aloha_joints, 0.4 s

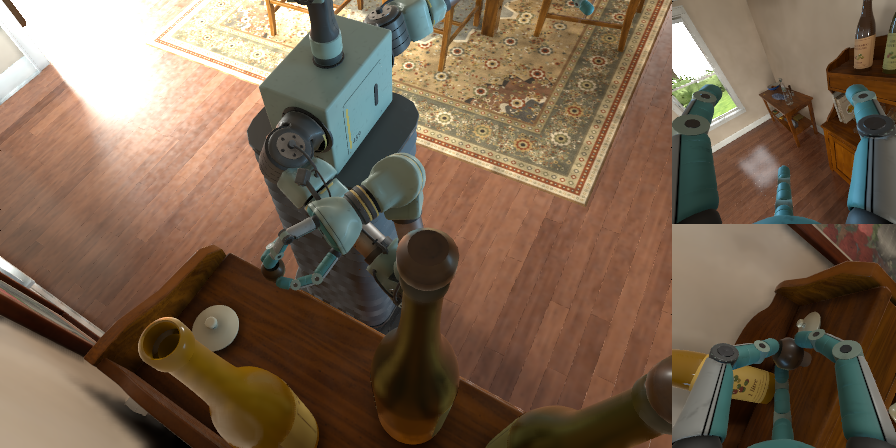R joints 62 11 0 136 29 121 -60, 221 -462 1420, -43 -89 -14, 6 12 -99, 28, tips 0 -15 144, 23 9 146, -24 10 146. L joints 109 58 -44 127 -130 86 -54, 454 194 1569, 87 -48 -10, -45 -87 21, 142, tips 0 82 147, 71 -41 147, -71 -41 147. Torso joints 497. Camera 537 -654 2057, -36 40 -84, 85 52 -11
[1.895, 1.014, -0.773, 2.217, -2.270, 1.509, -0.938, 1.00, 0.000, 0.082, 0.147, 0.071, -0.041, 0.147, -0.071, -0.041, 0.147, 1.085, 0.197, -0.003, 2.367, 0.511, 2.104, -1.055, 0.20, 0.000, -0.015, 0.144, 0.023, 0.009, 0.146, -0.024, 0.010, 0.146, 0.497]

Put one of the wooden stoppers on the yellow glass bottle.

[1.896, 1.014, -0.773, 2.215, -2.269, 1.510, -0.939, 1.00, 0.000, 0.082, 0.147, 0.071, -0.041, 0.147, -0.071, -0.041, 0.147, 1.251, 0.180, -0.014, 2.319, 0.575, 2.061, -1.134, 0.09, 0.000, -0.012, 0.142, 0.008, 0.006, 0.141, -0.009, 0.006, 0.141, 0.497]
